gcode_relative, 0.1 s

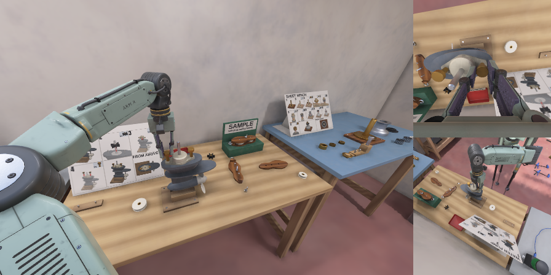R 752 9 1043, 0 0 -100, 6 100 0, 24. Base. Head -14 29. Camera 244 -22 1374, 85 -21 -49, -24 -97 0

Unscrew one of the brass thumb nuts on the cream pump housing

G91 G1 X0.0 Y0.0 Z0.0 A0.0 B0.0 C12.1 S0.0
